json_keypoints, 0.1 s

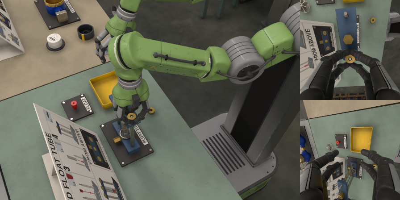R 545 -199 201, 39 1 -92, -92 0 -39, 54, tips 18 -35 147, 18 35 147, -18 35 147, -18 -35 147. L 595 51 203, 0 0 -100, -99 11 0, 0, tips 19 7 147, 18 -7 146, -18 -6 146, -18 7 147. Base. Camera 819 531 962, -31 -53 -79, -88 48 2
{"right": {"points": [498.2, -200.2, 311.3, 579.0, -199.3, 215.2, 511.1, -199.6, 186.4], "thumb": [18.3, -35.0, 146.5], "index": [18.4, 34.7, 146.5], "middle": [-18.4, 34.7, 146.8], "ring": [-18.4, -34.7, 146.5]}, "left": {"points": [595.7, 50.9, 323.2, 585.5, 52.4, 203.2, 605.4, 50.1, 203.2], "thumb": [18.5, 7.0, 146.6], "index": [18.4, -6.7, 146.4], "middle": [-18.4, -6.4, 146.5], "ring": [-18.4, 6.8, 146.6]}, "base": [0.0, 0.0, 0.000]}

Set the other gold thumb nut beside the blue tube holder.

{"right": {"points": [498.2, -199.4, 312.9, 579.3, -198.5, 216.9, 510.9, -198.8, 187.9], "thumb": [18.3, -34.5, 146.5], "index": [18.4, 35.4, 146.5], "middle": [-18.4, 35.5, 146.7], "ring": [-18.4, -34.3, 146.4]}, "left": {"points": [595.7, 51.8, 337.5, 585.2, 52.6, 217.5, 605.2, 51.5, 217.4], "thumb": [18.5, 5.0, 145.9], "index": [18.4, -3.6, 145.2], "middle": [-18.4, -3.0, 145.3], "ring": [-18.4, 4.6, 145.8]}}
